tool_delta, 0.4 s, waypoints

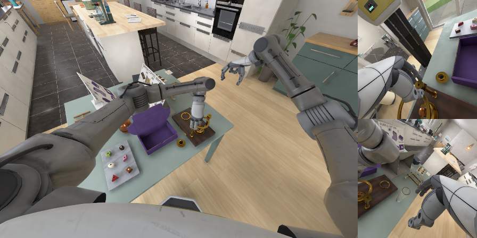R 299 400 613, 0 100 0, -75 0 66, 74, tips 11 6 134, 25 96 136, 7 96 135, -11 43 72. L 86 576 426, 0 100 -1, 10 1 99, 22, tips 15 -30 134, 26 -69 136, 6 -67 135, -11 -46 60. Base. Camera 735, 0 78 63, 100 0 0

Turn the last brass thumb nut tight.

R501502500i500500500m500500500r500500500 L501500501499501426514t499508499i500492500m500490500r500502505 B500500500
